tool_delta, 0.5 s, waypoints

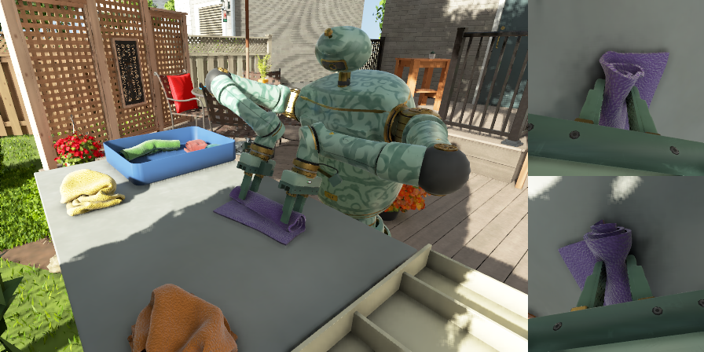R -47 407 809, -30 92 -24, 65 39 66, 27. L 71 408 683, -26 94 -22, -69 -34 -64, 29. Base. Camera 1232, 0 39 92, 100 -1 0

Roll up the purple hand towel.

R500497502502501500494 L501505502497500500492 B500500500
